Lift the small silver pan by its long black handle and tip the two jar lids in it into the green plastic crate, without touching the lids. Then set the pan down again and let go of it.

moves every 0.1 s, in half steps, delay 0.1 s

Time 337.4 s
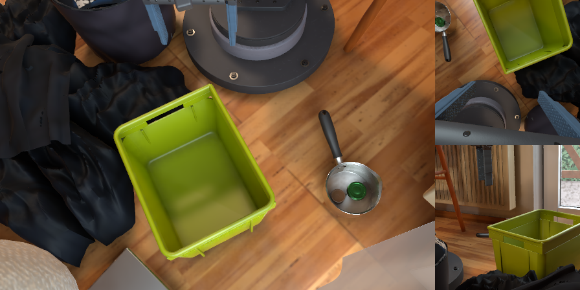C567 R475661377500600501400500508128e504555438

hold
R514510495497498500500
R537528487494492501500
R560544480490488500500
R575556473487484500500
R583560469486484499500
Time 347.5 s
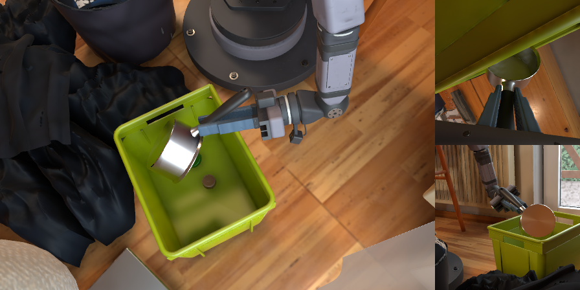C567 R472689342401509487506446416025e533611377

hold
hold
R506486495492498497500
R516474489486496492500
R523460482480494487500
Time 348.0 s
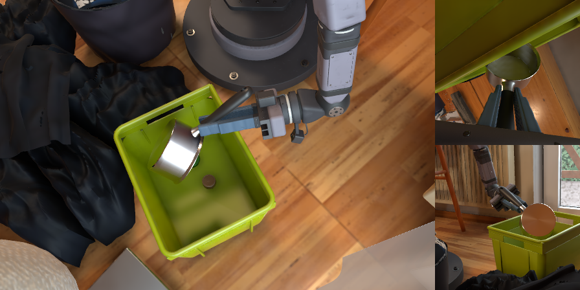C567 R474687340402512485505442419025e534607378

R527454480476494485500
R533450479473492483500
R535450479471492481500
R538450479471492479500
R541454481471492479500
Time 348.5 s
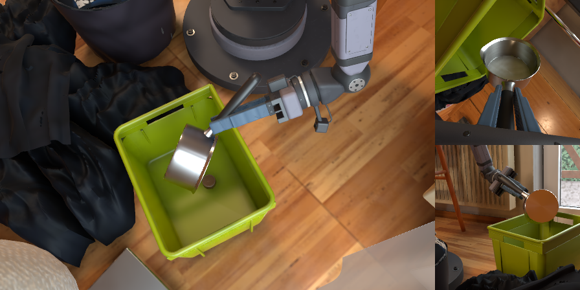C567 R482676335406525475499426433025e534593385

R545460483473492480500
R546466484474492478500
R550472490473490475500
R552478494473490475500
R554488495475492477500
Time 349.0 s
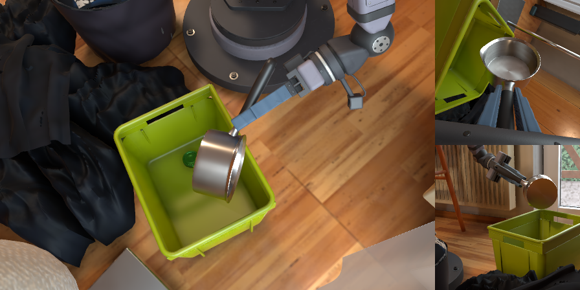C567 R496667332418539457483413454025e533576399

R556496494476492475500
R558504498477492473500
R559512501479492472500
R559522501480492470500
R558530503481492469500
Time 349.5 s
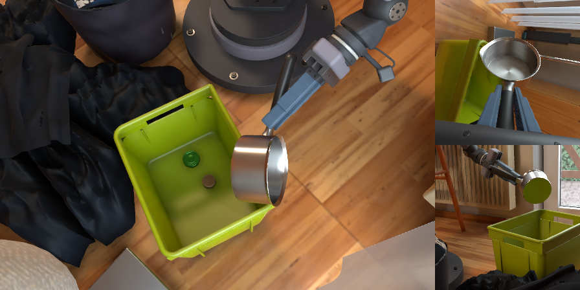C567 R510668331432548444464412468025e534571406

R559540504484492468500
R558548506485492467500
R558558508488492466500
R557564510489494464500
R558570508492496464500
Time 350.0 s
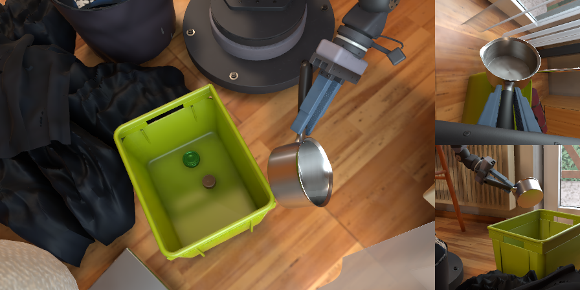C567 R528684333457559432437426476025e538573407

R557574510493496465500
R554578510495496464500
R554582510496496462500
R552584511500498463500
R549584511501500461500
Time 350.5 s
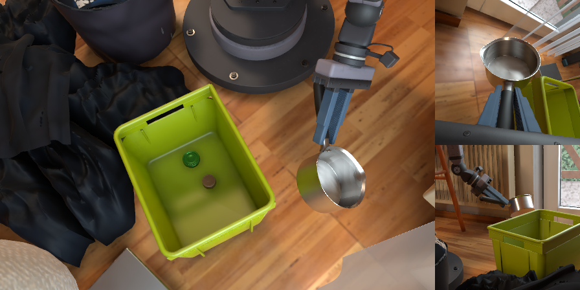C567 R541704336479567429418448475025e544581401

R544582510501500461500
R542582511503498462500
R539582511505498464500
R536582512505500464500
R530582510504500468500
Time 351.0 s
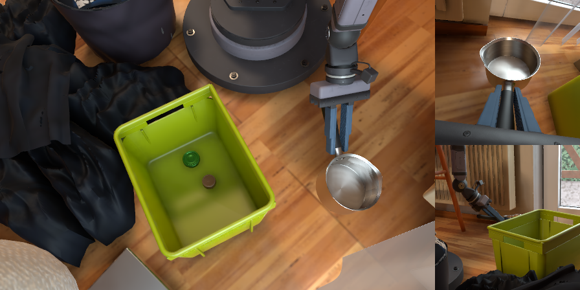C567 R553727339505573432406480472025e548597391

R524578508502498474500
R515564503500500483500
R507550500500500490500
R504536498499500494500
R500526500
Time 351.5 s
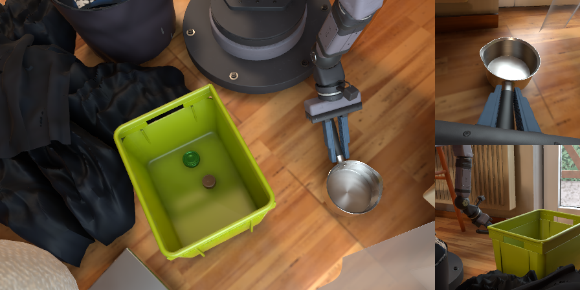C567 R558747341518573435404499472025e548618383

R500514500498500499500
hold
hold
hold
R500498500499500502500
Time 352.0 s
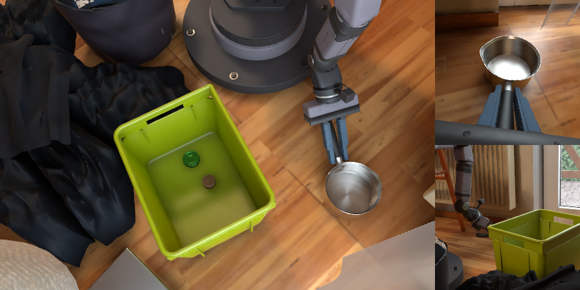C567 R558748341519572434404499472025e549621383

hold
hold
hold
R500500500498500499540
R500500500498500499540
R500500500500500500540
